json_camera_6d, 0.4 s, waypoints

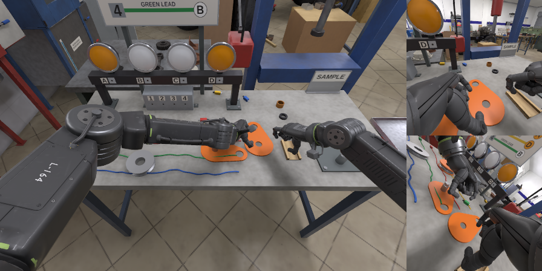R 271 31 655, -8 56 82, -57 -71 43, 30, tips 13 10 91, 13 69 92, 5 37 62, -8 34 56, -18 33 50. L 170 6 675, 67 49 56, 0 75 -66, 30, tips 13 -10 91, 13 -68 91, 5 -37 62, -8 -34 56, -18 -33 50. Base. Head 0 49. Camera 1459, -1 -66 -76
{"right": {"position": [0.271, 0.031, 0.655], "rotation": [-0.820, 0.430, -0.376, -0.566, -0.706, 0.427], "gripper": 0.030, "thumb": [0.013, 0.010, 0.091], "index": [0.013, 0.069, 0.092], "middle": [0.005, 0.037, 0.062], "ring": [-0.008, 0.034, 0.056], "little": [-0.018, 0.033, 0.050]}, "left": {"position": [0.170, 0.006, 0.675], "rotation": [0.743, -0.439, -0.505, -0.002, 0.753, -0.658], "gripper": 0.030, "thumb": [0.013, -0.010, 0.091], "index": [0.013, -0.068, 0.091], "middle": [0.005, -0.037, 0.062], "ring": [-0.008, -0.034, 0.056], "little": [-0.018, -0.033, 0.050]}, "base": [0.000, 0.000, 0.000], "head": [0.000, 0.848]}

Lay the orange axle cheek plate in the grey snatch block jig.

{"right": {"position": [0.260, 0.031, 0.648], "rotation": [-0.820, 0.440, -0.366, -0.568, -0.705, 0.425], "gripper": 0.031, "thumb": [0.013, 0.010, 0.091], "index": [0.013, 0.069, 0.092], "middle": [0.004, 0.037, 0.062], "ring": [-0.008, 0.034, 0.056], "little": [-0.018, 0.033, 0.050]}, "left": {"position": [0.160, 0.006, 0.668], "rotation": [0.736, -0.442, -0.513, -0.001, 0.757, -0.654], "gripper": 0.030, "thumb": [0.012, -0.010, 0.091], "index": [0.013, -0.068, 0.091], "middle": [0.005, -0.037, 0.062], "ring": [-0.008, -0.034, 0.056], "little": [-0.018, -0.032, 0.050]}, "base": [0.002, -0.004, -0.011], "head": [0.000, 0.848]}
